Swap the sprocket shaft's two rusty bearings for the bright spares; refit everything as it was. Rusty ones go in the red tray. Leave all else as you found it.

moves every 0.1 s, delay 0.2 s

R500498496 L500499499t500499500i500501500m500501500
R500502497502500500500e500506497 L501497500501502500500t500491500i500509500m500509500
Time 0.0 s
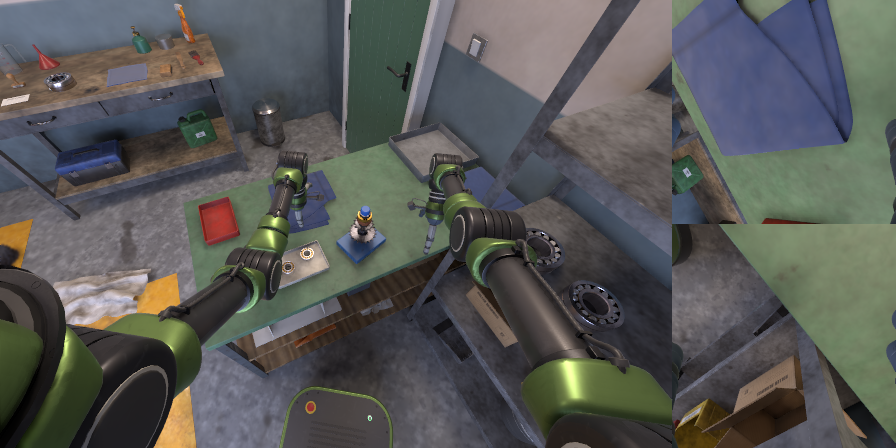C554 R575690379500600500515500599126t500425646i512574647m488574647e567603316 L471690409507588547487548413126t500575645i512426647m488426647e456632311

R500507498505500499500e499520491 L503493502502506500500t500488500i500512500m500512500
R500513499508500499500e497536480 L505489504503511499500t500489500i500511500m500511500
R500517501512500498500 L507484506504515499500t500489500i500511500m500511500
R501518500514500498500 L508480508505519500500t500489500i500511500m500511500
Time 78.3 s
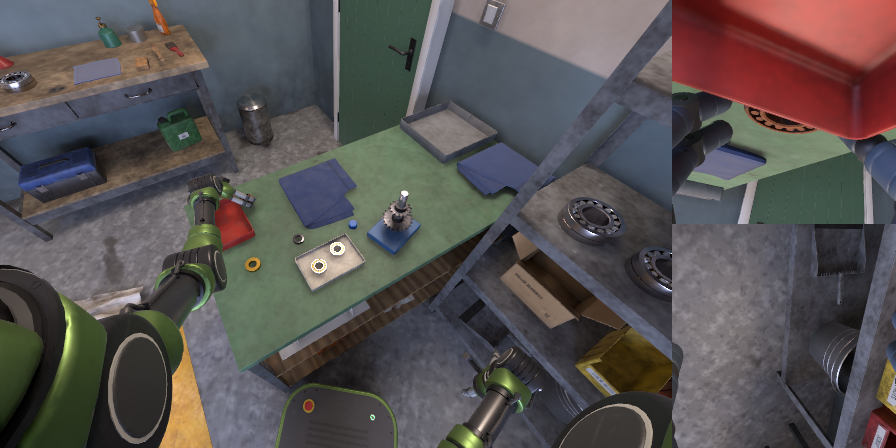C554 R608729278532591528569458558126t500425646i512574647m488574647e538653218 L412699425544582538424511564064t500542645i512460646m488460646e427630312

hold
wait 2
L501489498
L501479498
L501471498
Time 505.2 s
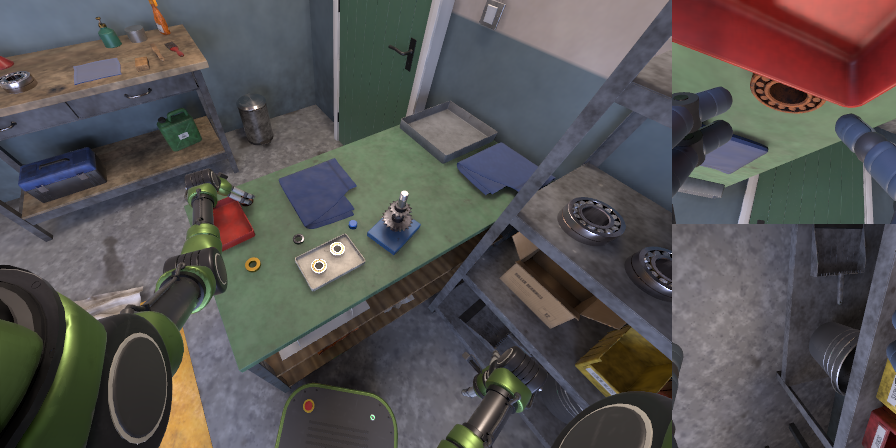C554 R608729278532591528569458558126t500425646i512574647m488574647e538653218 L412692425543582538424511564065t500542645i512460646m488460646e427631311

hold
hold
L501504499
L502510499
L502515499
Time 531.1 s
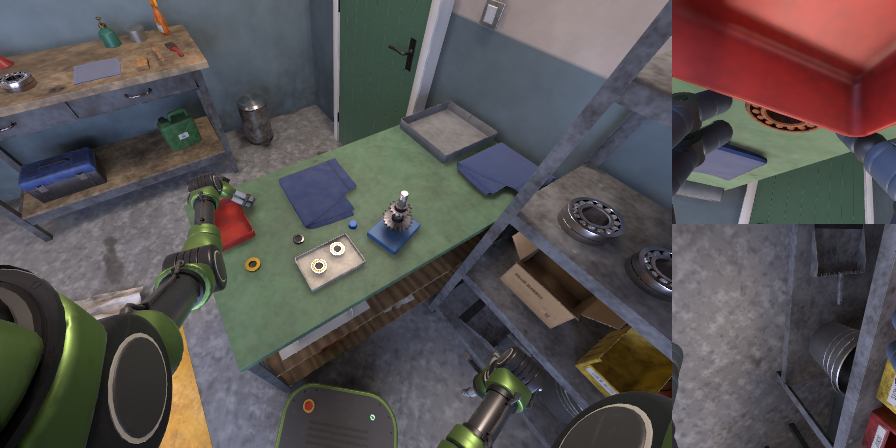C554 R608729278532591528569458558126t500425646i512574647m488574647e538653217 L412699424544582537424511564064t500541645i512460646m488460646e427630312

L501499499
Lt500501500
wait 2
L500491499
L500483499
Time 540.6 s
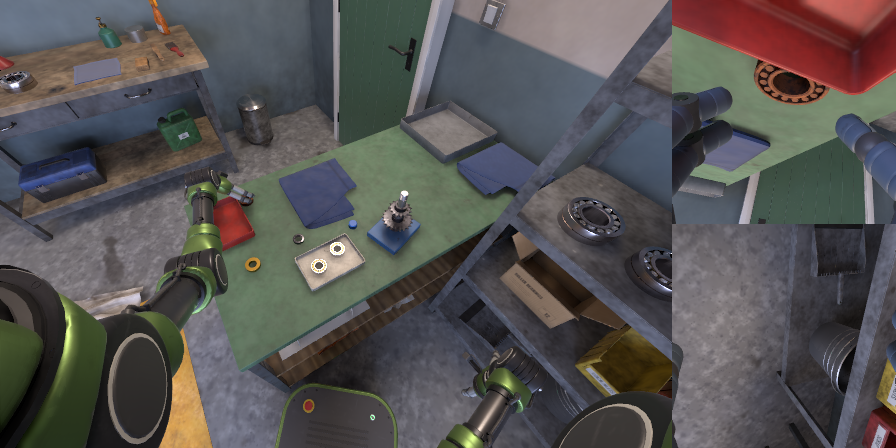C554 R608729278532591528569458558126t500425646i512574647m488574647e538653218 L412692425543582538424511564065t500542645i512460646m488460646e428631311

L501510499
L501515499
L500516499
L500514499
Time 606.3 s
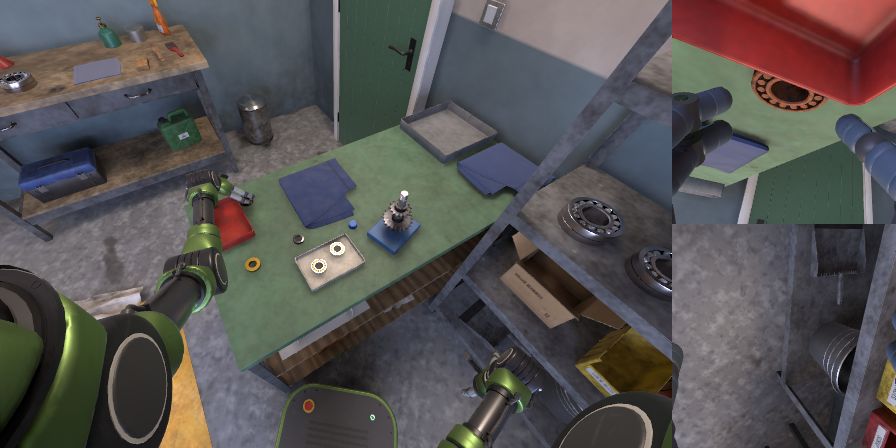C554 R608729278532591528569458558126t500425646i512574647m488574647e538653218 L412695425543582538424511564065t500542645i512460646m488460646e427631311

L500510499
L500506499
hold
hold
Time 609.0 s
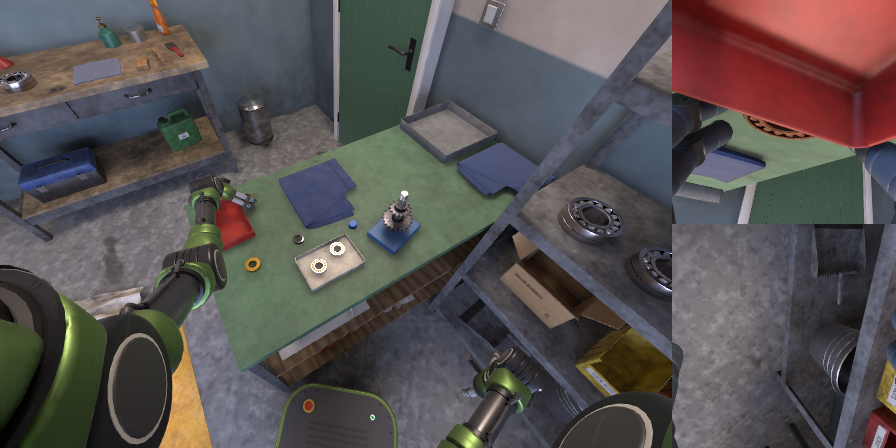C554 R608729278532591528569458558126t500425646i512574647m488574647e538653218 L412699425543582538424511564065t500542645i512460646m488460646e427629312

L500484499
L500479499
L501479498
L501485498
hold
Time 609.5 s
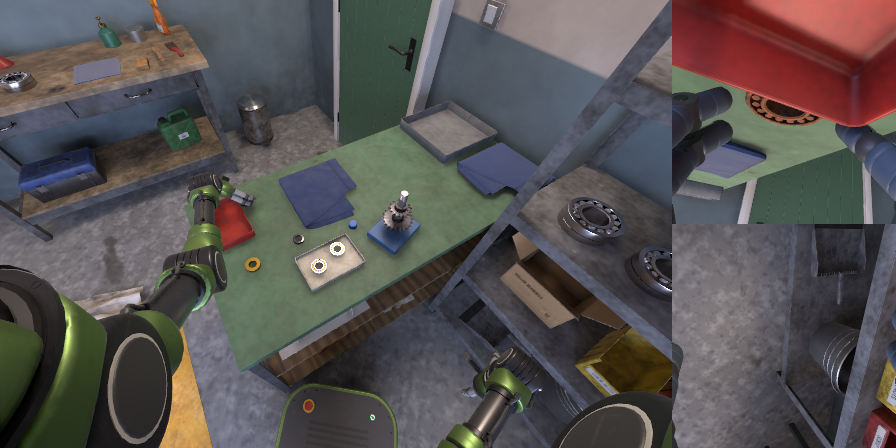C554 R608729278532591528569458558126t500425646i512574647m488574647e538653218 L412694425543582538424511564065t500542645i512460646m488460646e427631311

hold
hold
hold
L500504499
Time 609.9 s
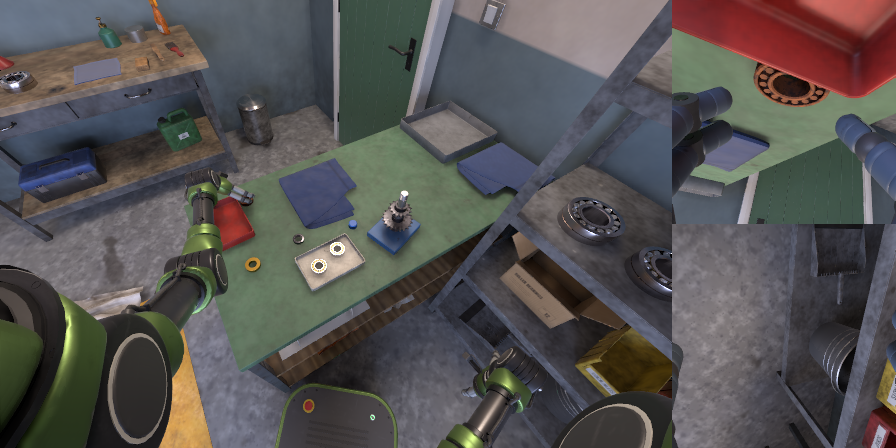C554 R608729278532591528569458558126t500425646i512574647m488574647e538653218 L412692425543582538424511564065t500542645i512460646m488460646e428631311

L500509499
L500514499
L500514499
L501513499
L501510498
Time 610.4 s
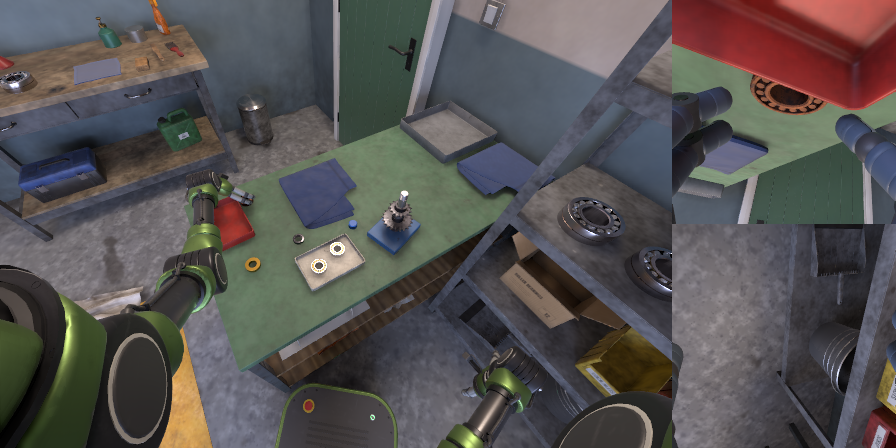C554 R608729278532591528569458558126t500425646i512574647m488574647e538653218 L412696425543582538424511564065t500542645i512460646m488460646e427630312

L501506498
hold
L500500499
hold
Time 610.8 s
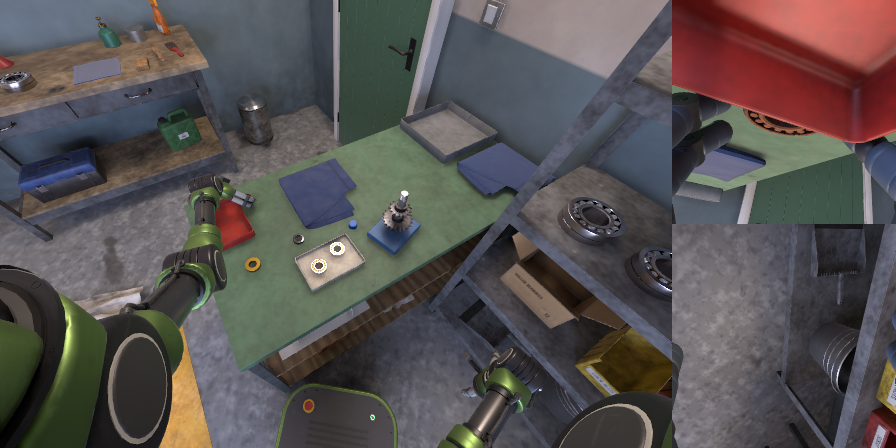C554 R608729278532591528569458558126t500425646i512574647m488574647e538653218 L412699424543582538424511564065t500542645i512460646m488460646e427630312

hold
hold
L501492499
L501484499
L501479499
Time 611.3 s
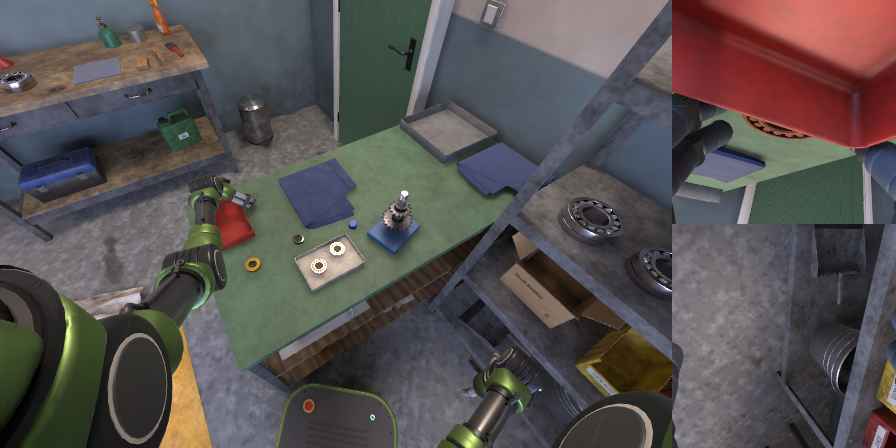C554 R608729278532591528569458558126t500425646i512574647m488574647e538653218 L412698425543582538424511564065t500542645i512460646m488460646e427630312

L501480498
L500485498
hold
L500496499
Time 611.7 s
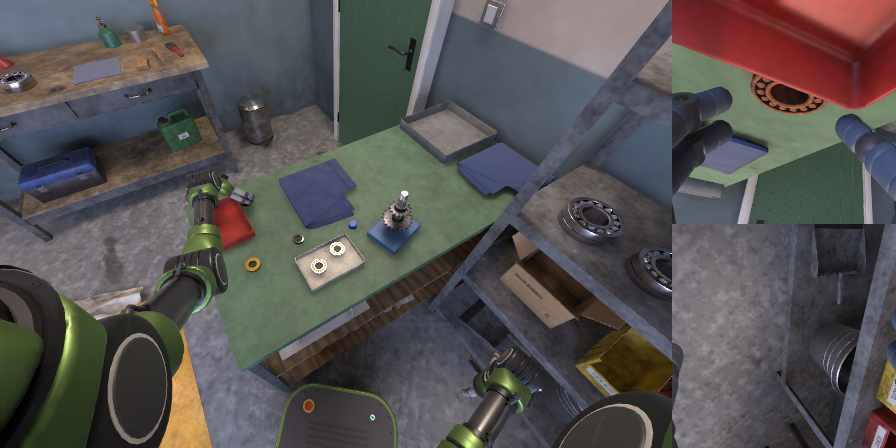C554 R608729278532591528569458558126t500425646i512574647m488574647e538653218 L412693425543582538424511564065t500542645i512460646m488460646e428631311

hold
hold
L501504500
L501510500
L501514500
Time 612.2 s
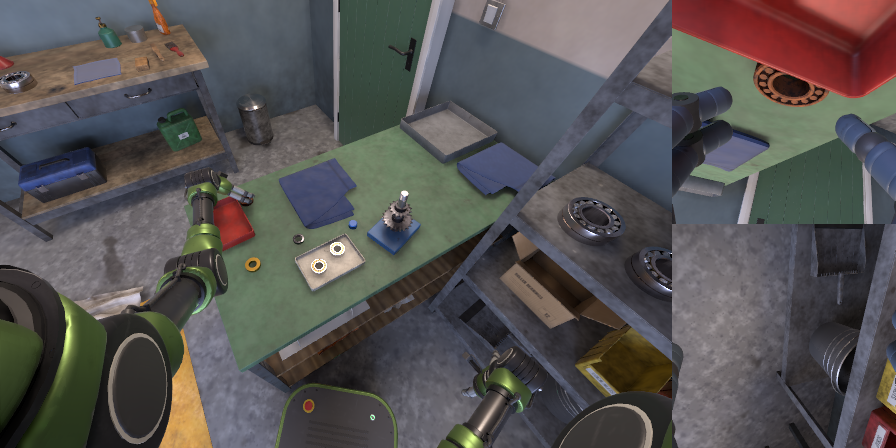C554 R608729278532591528569458558126t500425646i512574647m488574647e538653218 L412692425543582538424511564065t500542645i512460646m488460646e427631311

L501515499
L500513499
L500510498
L500506499
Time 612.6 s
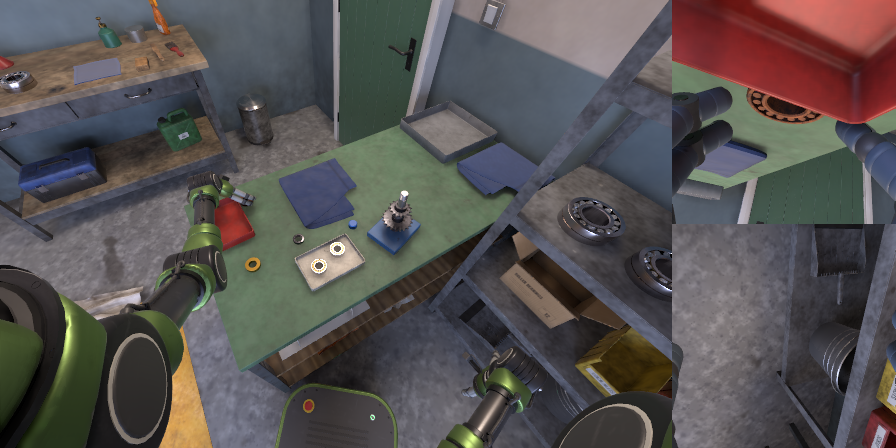C554 R608729278532591528569458558126t500425646i512574647m488574647e538653218 L413697425543582538424511564065t500542645i512460646m488460646e427630312

hold
hold
hold
L501492499
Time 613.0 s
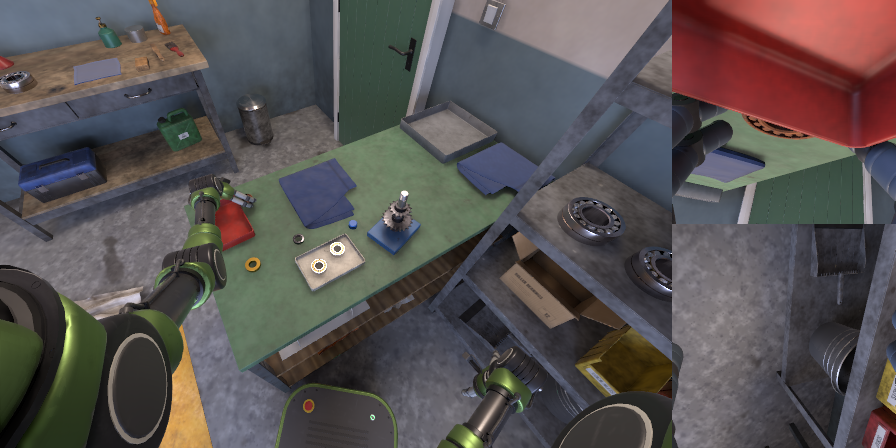C554 R608729278532591528569458558126t500425646i512574647m488574647e538653218 L412699425543582538424511564064t500542645i512460646m488460646e427629313

L501484499
L501479499
L501479498
L501485498
hold
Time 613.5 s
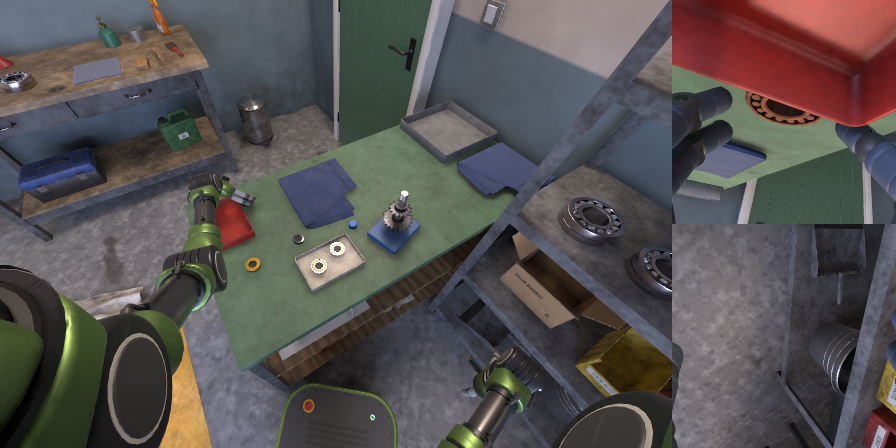C554 R608729278532591528569458558126t500425646i512574647m488574647e538653217 L412695425543582538424511564065t500542645i512460646m488460646e428631311

L500496499
hold
hold
L500504499
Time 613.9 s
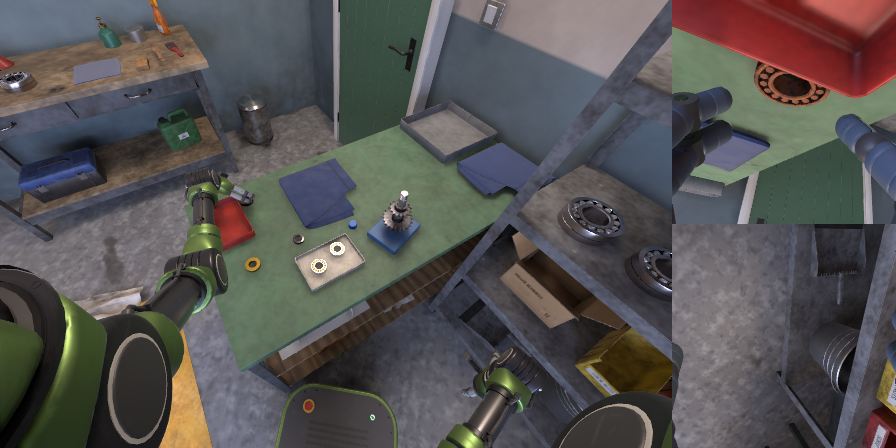C554 R608729278532591528569458558126t500425646i512574647m488574647e538653218 L412692425543582538424511564065t500542645i512460646m488460646e428631311

L500510499
L500514498
L500515498
L500513498
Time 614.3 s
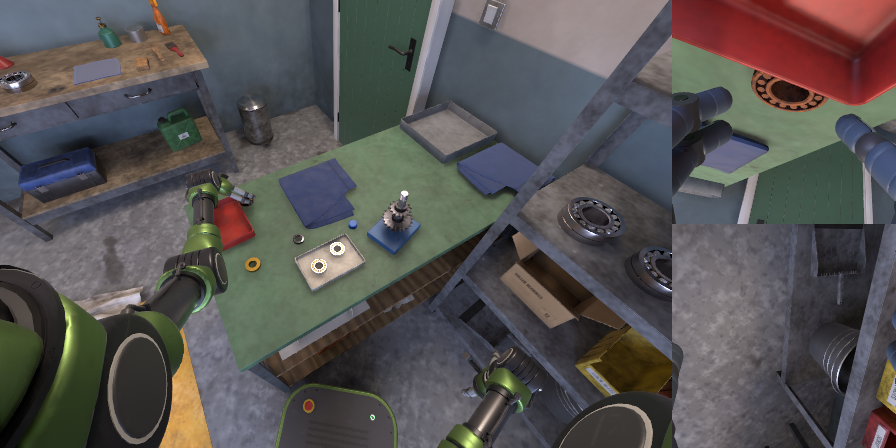C554 R608729278532591528569458558126t500425646i512574647m488574647e538653218 L412695425543582538424511564065t500542645i512460646m488460646e427631311

L500510499
L501506499
hold
L501500499
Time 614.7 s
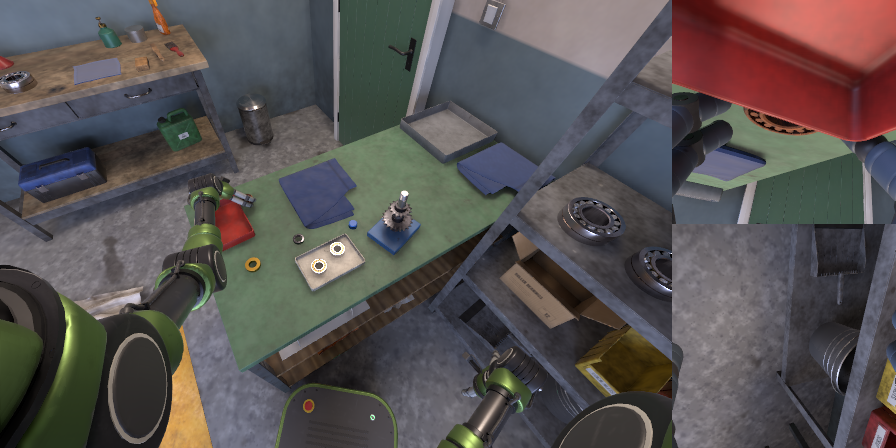C554 R608729278532591528569458558126t500425646i512574647m488574647e538653218 L412699425543582538424511564065t500542645i512460646m488460646e427630312

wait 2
L500492499
L500484499
L500479499
L501479498
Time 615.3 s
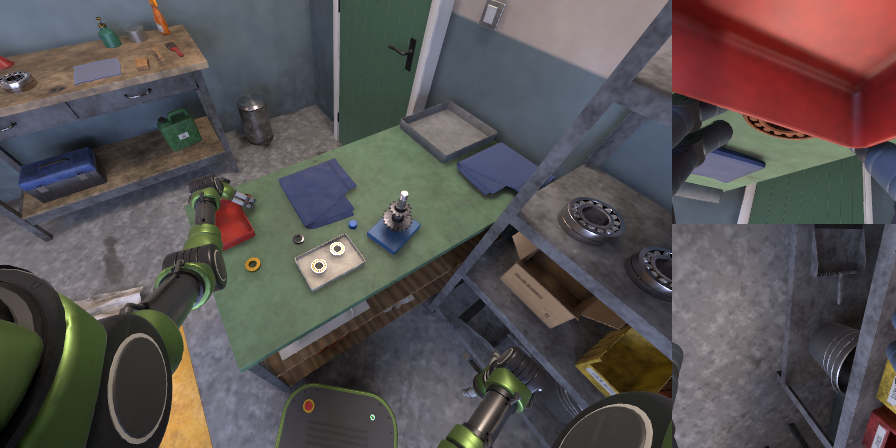C554 R608729278532591528569458558126t500425646i512574647m488574647e538653218 L412698425543582538424511564065t500542645i512460646m488460646e427630312

L501485498
hold
hold
hold
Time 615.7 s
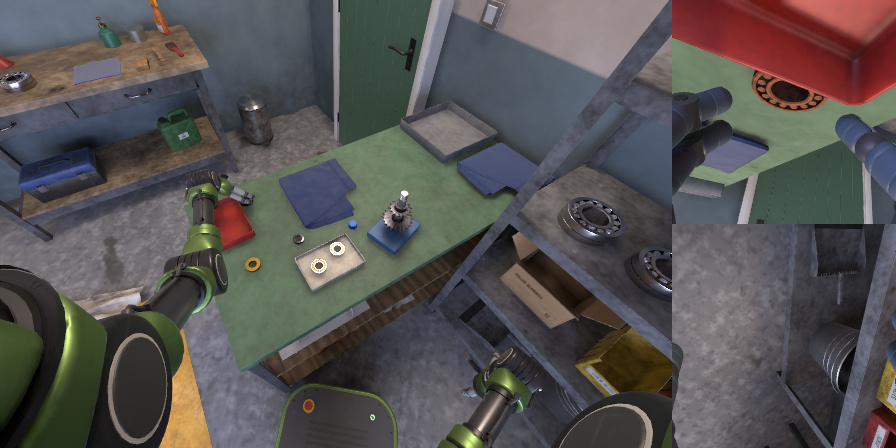C554 R608729278532591528569458558126t500425646i512574647m488574647e538653218 L412692425543582538424511564065t500542645i512460646m488460646e428631311

hold
L500504499
L500510499
L500514499
L500514500
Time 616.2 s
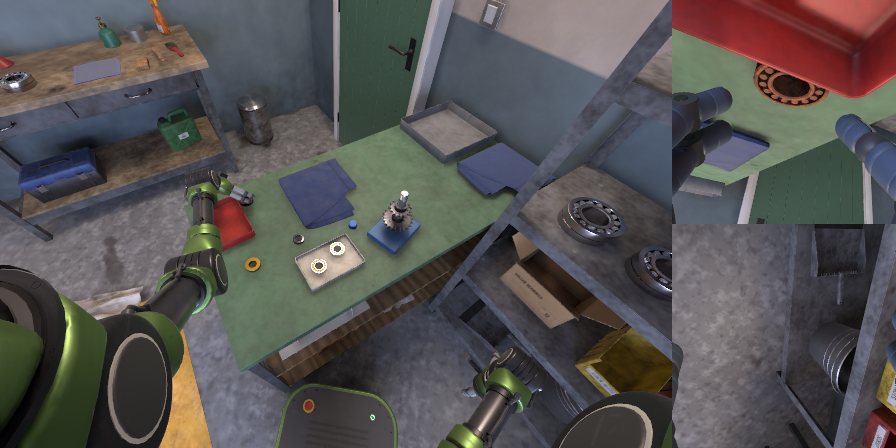C554 R608729278532591528569458558126t500425646i512574647m488574647e538653218 L412693425543582538424511564065t500542645i512460646m488460646e427631311

L501512499
L501510499
hold
L500503499
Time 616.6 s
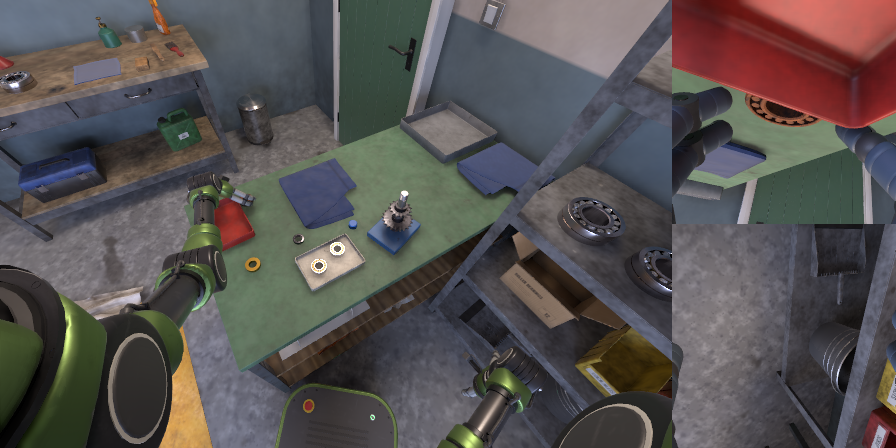C554 R608729278532591528569458558126t500425646i512574647m488574647e538653217 L412698425543582538424511564065t500542645i512460646m488460646e427630312

L500500499
hold
hold
L501492499
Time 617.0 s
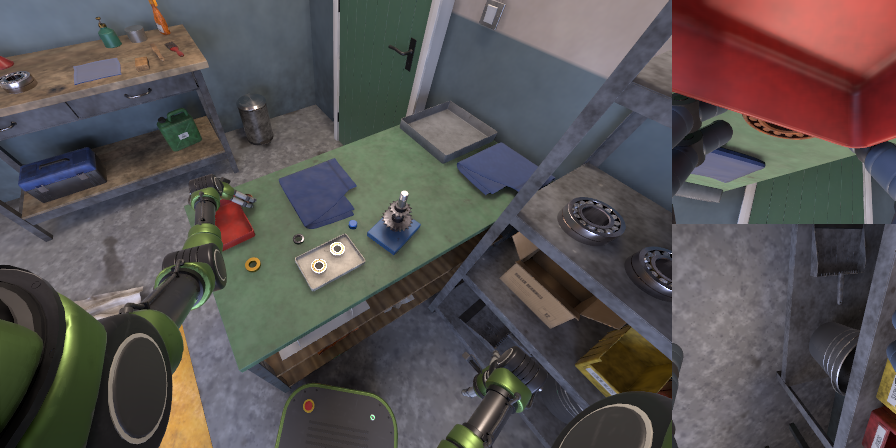C554 R608729278532591528569458558126t500425646i512574647m488574647e538653218 L412699425543582538424511564065t500542645i512460646m488460646e427629312

L501484499
L501479499
L501479498
L501485498
hold
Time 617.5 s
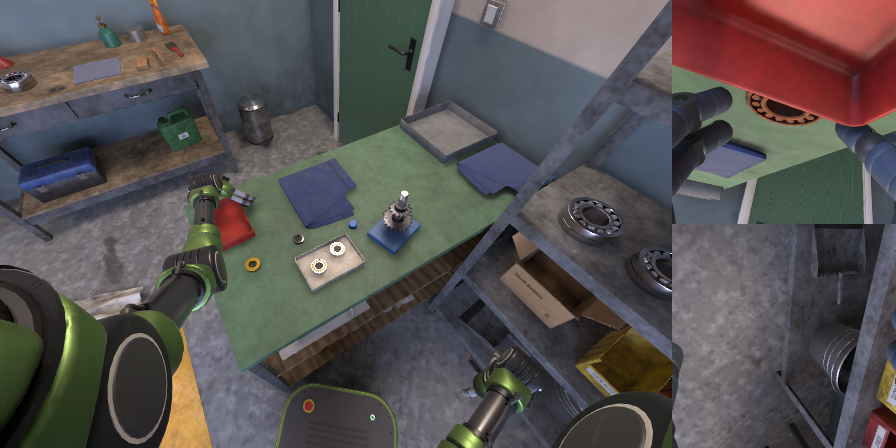C554 R608729278532591528569458558126t500425646i512574647m488574647e538653217 L412695425543582538424511564065t500542645i512460646m488460646e427631311

hold
hold
hold
L500504499
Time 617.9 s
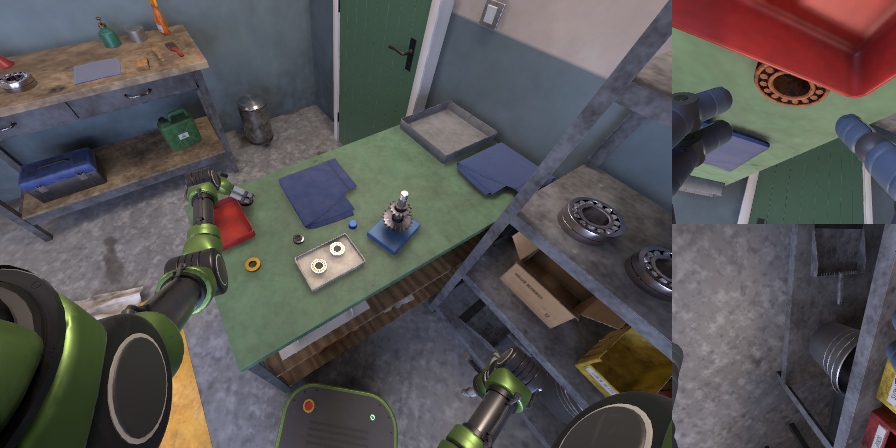C554 R608729278532591528569458558126t500425646i512574647m488574647e538653218 L412692425543582538424511564065t500542645i512460646m488460646e428631310

L500510499
L500514499
L500515499
L500513499
L501510499
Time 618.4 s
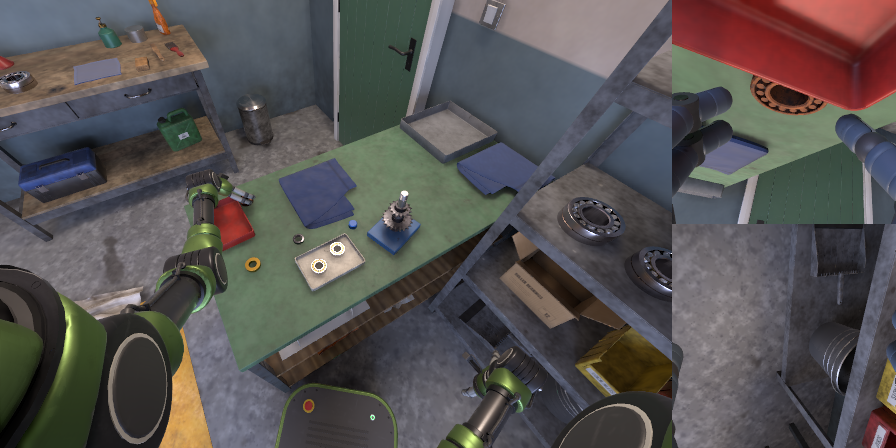C554 R608729278532591528569458558126t500425646i512574647m488574647e538653218 L412695425543582538424511564065t500542645i512460646m488460646e427630312

L501506499
hold
hold
hold
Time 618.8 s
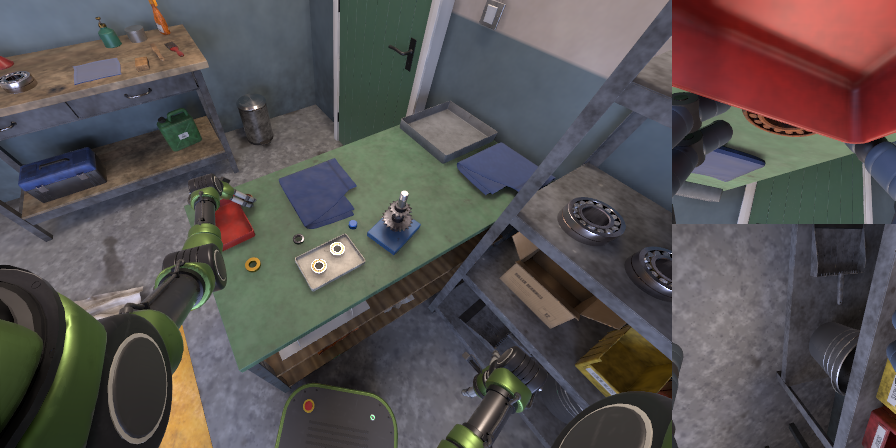C554 R608729278532591528569458558126t500425646i512574647m488574647e538653218 L412699425543582538424511564065t500542645i512460646m488460646e427629312

L500492499
L500484499
L500479499
L501479498
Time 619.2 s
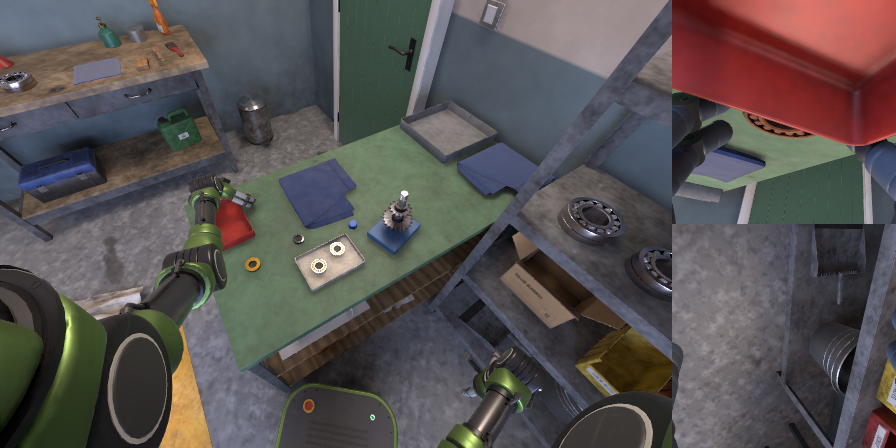C554 R608729278532591528569458558126t500425646i512574647m488574647e538653217 L412697425543582538424511564065t500542645i512460646m488460646e427630312

L501485498
hold
hold
hold
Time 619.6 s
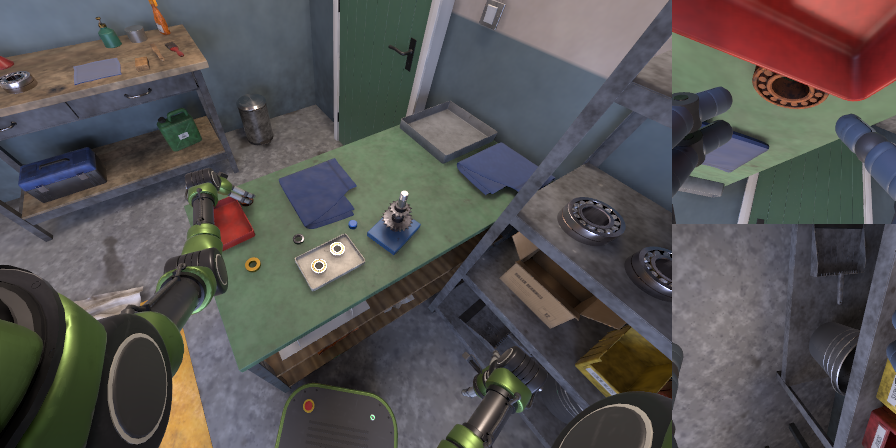C554 R608729278532591528569458558126t500425646i512574647m488574647e538653218 L412692425543582538424511564065t500542645i512460646m488460646e427631311

hold
L500504499
L500510499
L500514499
L500514499
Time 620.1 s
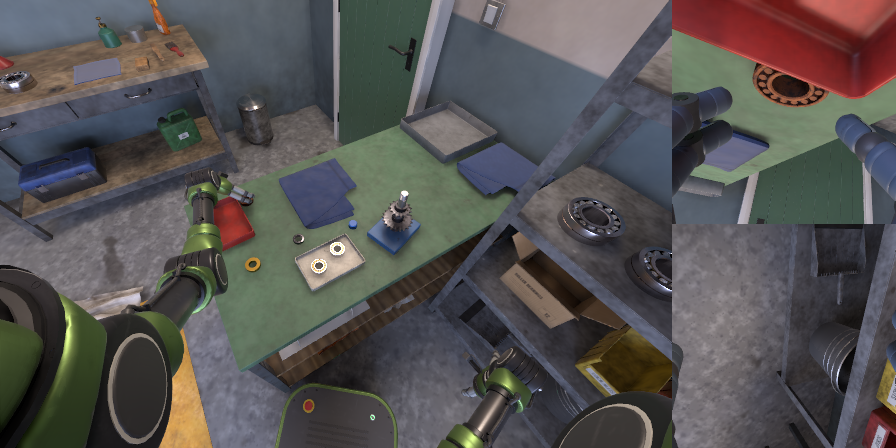C554 R608729278532591528569458558126t500425646i512574647m488574647e538653218 L412694425543582538424511564065t500542645i512460646m488460646e427631311

L500513499
L501510498
L501506498
hold
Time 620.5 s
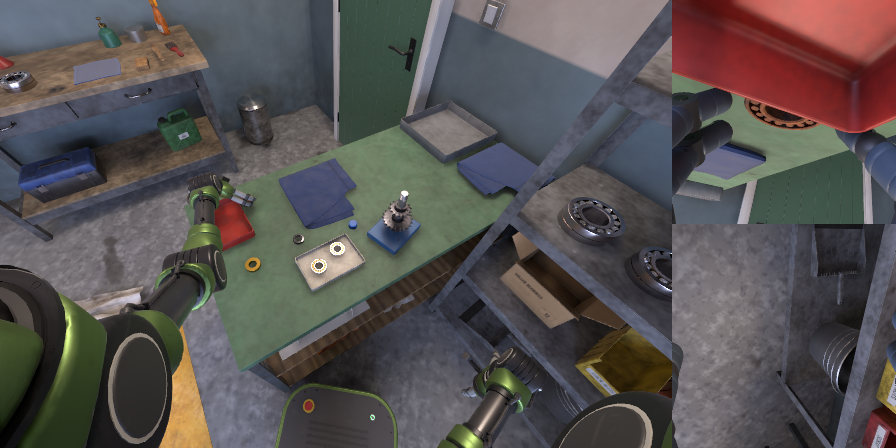C554 R608729278532591528569458558126t500425646i512574647m488574647e538653217 L412698425543582538424511564065t500542645i512460646m488460646e427630312

hold
hold
L500492499
L500485499
L500479499
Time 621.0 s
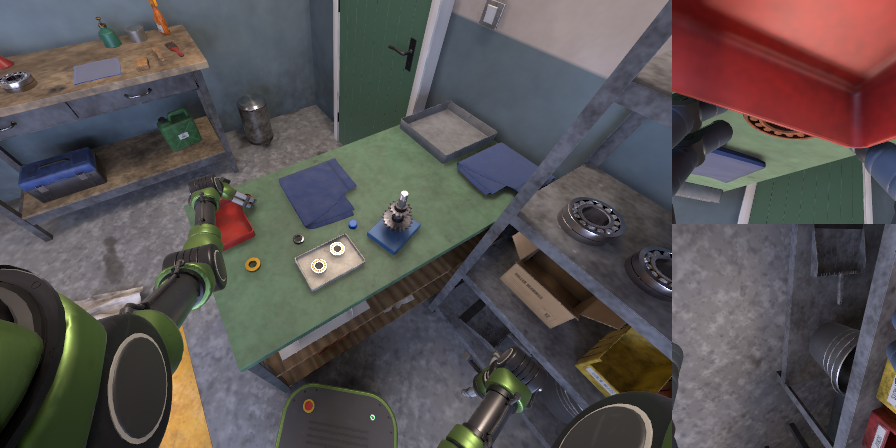C554 R608729278532591528569458558126t500425646i512574647m488574647e538653218 L412699425543582538424511564065t500542645i512460646m488460646e427630312

L501480499
L501485499
hold
hold
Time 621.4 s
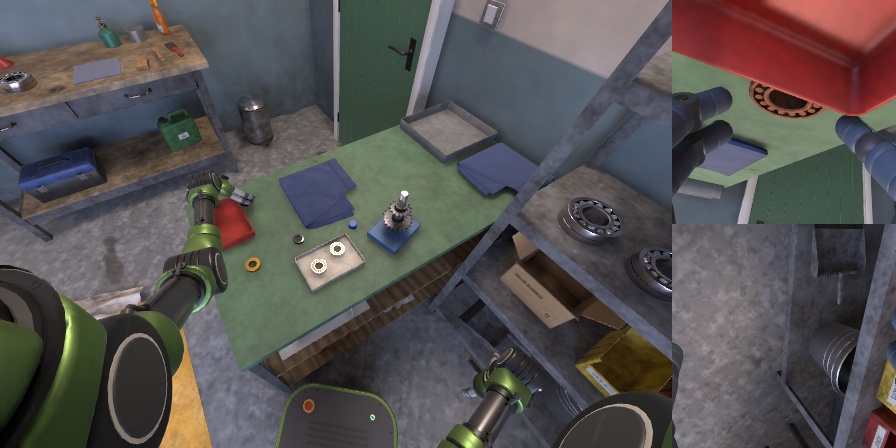C554 R608729278532591528569458558126t500425646i512574647m488574647e538653218 L412693425543582538424511564065t500542645i512460646m488460646e427631311

hold
hold
L500504499
L500509499
L500514499
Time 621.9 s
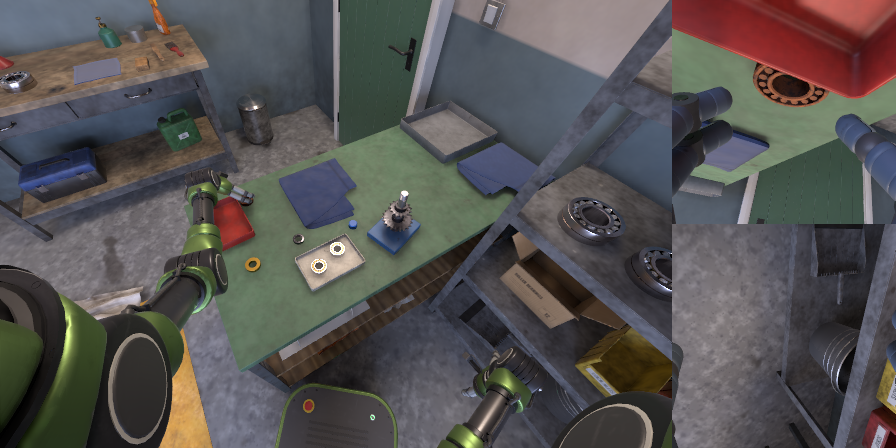C554 R608729278532591528569458558126t500425646i512574647m488574647e538653218 L412692425543582538424511564065t500542645i512460646m488460646e427631311

L501514499
L501513498
L501510498
hold
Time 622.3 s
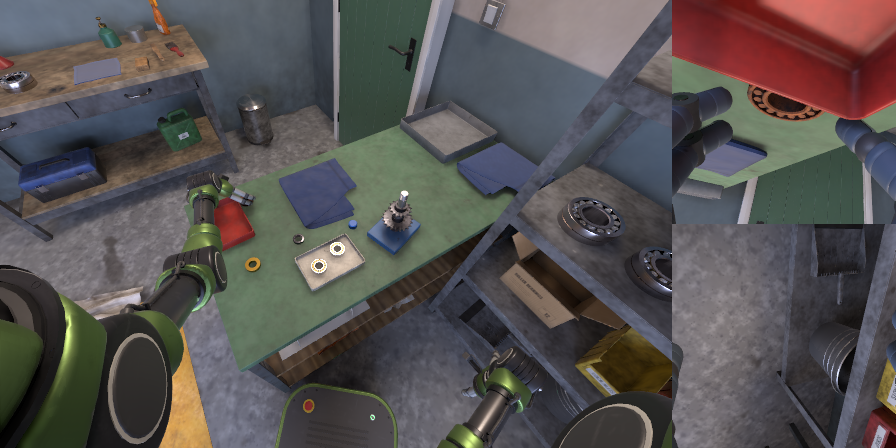C554 R608729278532591528569458558126t500425646i512574647m488574647e538653218 L412697425543582538424511564065t500542645i512460646m488460646e427630312

L500502499
hold
hold
hold
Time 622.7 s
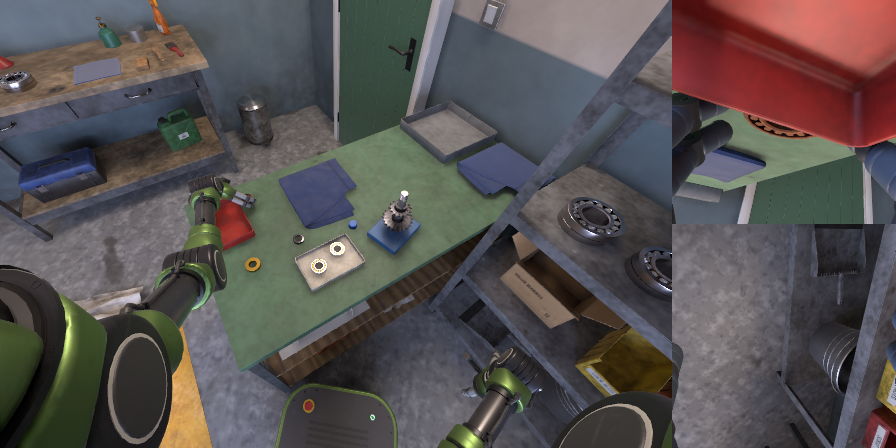C554 R608729278532591528569458558126t500425646i512574647m488574647e538653218 L412699425543582538424511564065t500542645i512460646m488460646e427630312

L501492499
L501485499
L501479499
L501480498500501500500
L500485498
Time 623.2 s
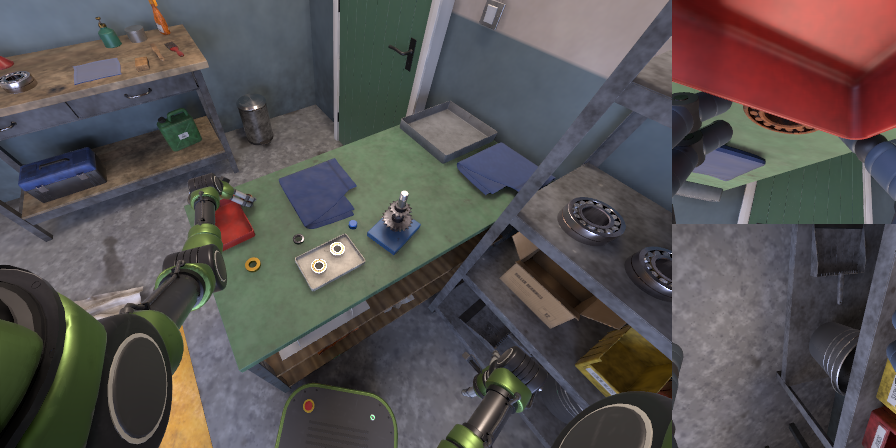C554 R608729278532591528569458558126t500425646i512574647m488574647e538653217 L412695425543582538424511564065t500542645i512460646m488460646e427631311

L500491499
hold
hold
hold
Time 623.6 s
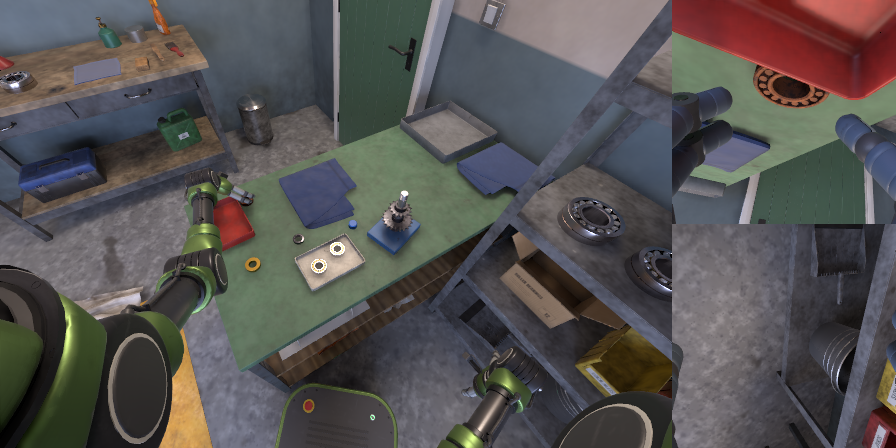C554 R608729278532591528569458558126t500425646i512574647m488574647e538653218 L412692425543582537424511564065t500542645i512460646m488460646e427631311

hold
L500505499
L500510499
L500514498
L500514498
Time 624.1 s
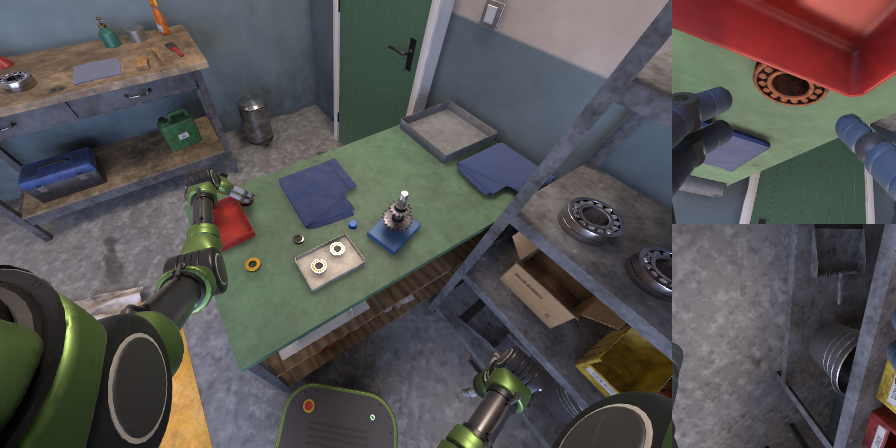C554 R608729278532591528569458558126t500425646i512574647m488574647e538653218 L412693425544582537424511565065t500542645i512460646m488460646e427631311

L501513498
L501510499
L501506499
hold
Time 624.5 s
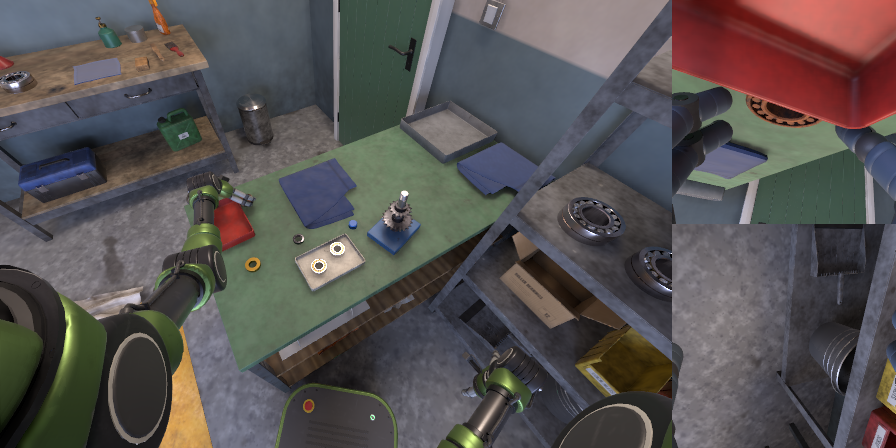C554 R608729278532591528569458558126t500425646i512574647m488574647e538653218 L412698425544582537424511565065t500542645i512460646m488460646e427630312

hold
hold
L500492499
L500485499
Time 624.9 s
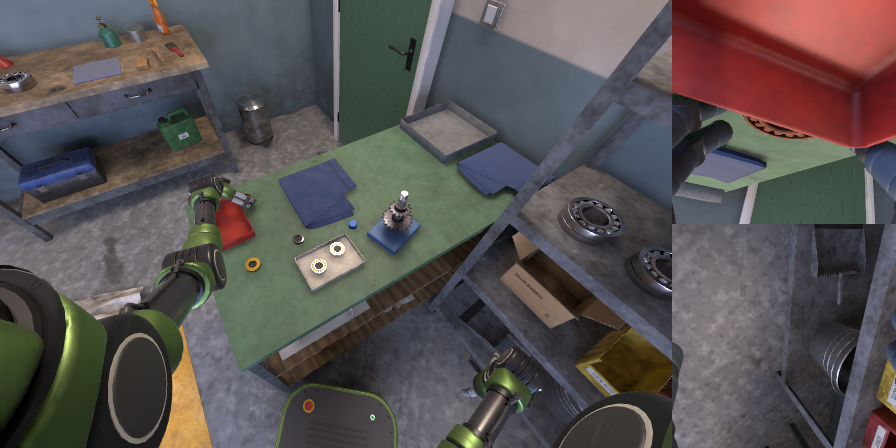C554 R608729278532591528569458558126t500425646i512574647m488574647e538653218 L412699425544582537424511564065t500542645i512460646m488460646e427629312

L500479499
L501479499
L501485499
hold
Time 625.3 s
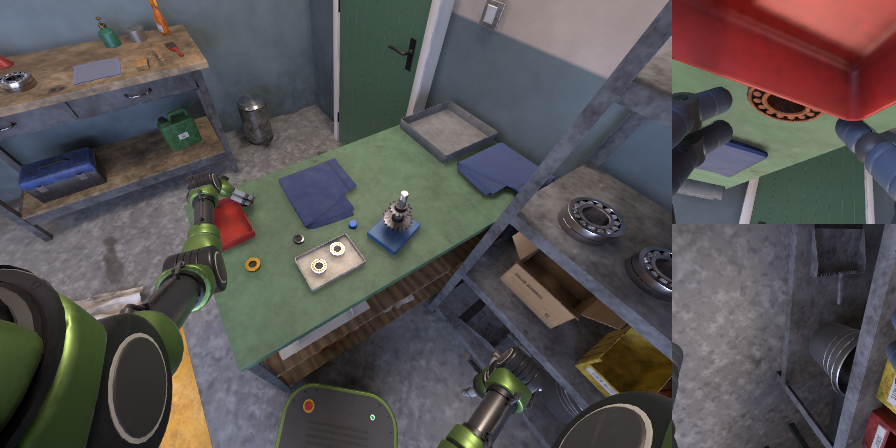C554 R608729278532591528569458558126t500425646i512574647m488574647e538653218 L412693425543582538424511564065t500542645i512460646m488460646e427631311

hold
hold
L501504499
L501509498500499500500
L501514498
